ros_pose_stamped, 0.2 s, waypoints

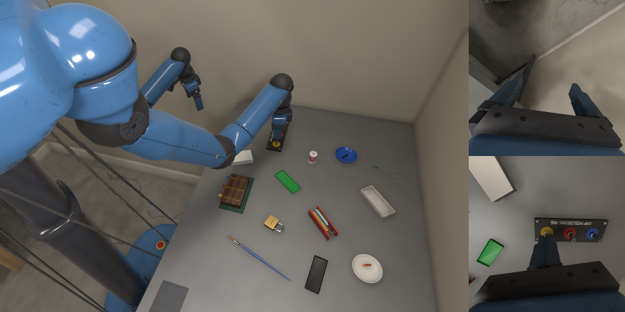R 609 -149 63, 0 0 -100, 76 66 0, 5. L 526 254 57, 12 1 -99, 24 97 4, 94. Base. Camera -10 -620 834, 42 50 -76, 72 -69 -5
right_pose: {position: {x: 0.6092, y: -0.1487, z: 0.0630}, orientation: {x: -0.415, y: -0.910, z: 0.002, w: 0.000}}
right_gripper: {position: 0.0045}
left_pose: {position: {x: 0.5259, y: 0.2541, z: 0.0571}, orientation: {x: 0.120, y: 0.991, z: 0.014, w: 0.059}}
left_gripper: {position: 0.0940}
base: {forward: 0.0000, left: 0.0000, turn_left: 0.000}

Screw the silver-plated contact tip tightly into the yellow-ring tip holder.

right_pose: {position: {x: 0.6097, y: -0.1489, z: 0.0627}, orientation: {x: -0.616, y: -0.788, z: 0.002, w: 0.001}}
right_gripper: {position: 0.0000}
left_pose: {position: {x: 0.5260, y: 0.2542, z: 0.0571}, orientation: {x: 0.120, y: 0.991, z: 0.014, w: 0.059}}
